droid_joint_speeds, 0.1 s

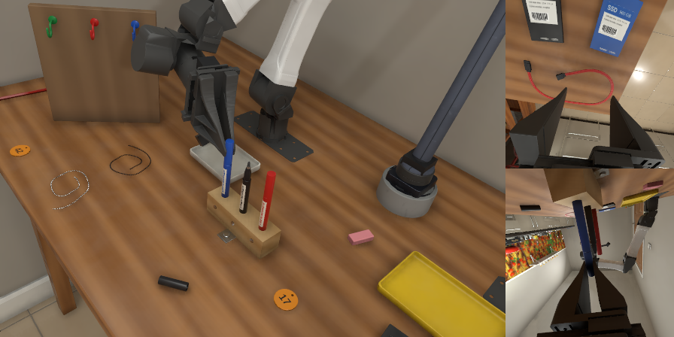R joints -11 -18 142 38 9 -73, 295 -181 132, 24 96 -15, -97 24 -2, 12. L joints 1 22 80 75 89 0, 399 292 111, 5 -2 -100, 1 100 -2, 75. Camera 649 214 519, -57 -54 -62, -74 67 10

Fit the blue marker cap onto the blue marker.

[0.00, 0.00, 0.00, -0.04, 0.00, 0.10, 0.97, 0.00, 0.00, 0.00, 0.00, 0.00, 0.00, 0.00]
